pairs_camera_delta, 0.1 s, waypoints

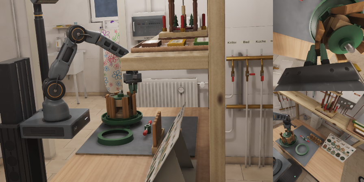R -19 -2 2059, 6 97 22, -94 12 -31, 13. Base. Camera 657, -6 -97 -22

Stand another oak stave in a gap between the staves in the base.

position x=+1 y=+18 z=+4 rotation rx=+0.2 ry=-0.1 rz=+0.5 grip=-6 | base forward=+0 left=+0 turn_left=+0.0
